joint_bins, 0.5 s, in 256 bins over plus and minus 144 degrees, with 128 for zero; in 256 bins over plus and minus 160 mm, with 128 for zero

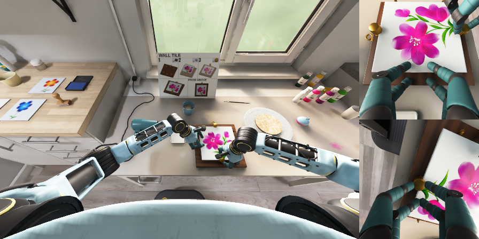R joints 31 68 -67 130 53 -79 41, 305 -233 50, -1 0 -100, 94 34 -1, 18, tips 18 -16 130, 19 17 131, -19 6 126, -19 -5 126. L joints 34 12 -63 86 54 -64 55, 404 -109 40, 0 -56 -83, -100 1 0, 30, tips 19 23 131, 19 -23 131, -19 -23 131, -19 23 131. Torso joints 724. Base. Head 0 55. Camera 123 -1 653, 57 0 -82, 0 -100 0

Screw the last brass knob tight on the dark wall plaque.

126 129 129 130 128 129 155 6 129 128 128 128 127 127 128 128 128 128 128 128 128 128 128 128 128 128 128 68 128 128 128 128 128 128 128 128 128 128 128 128 128 128 128 128 128 128
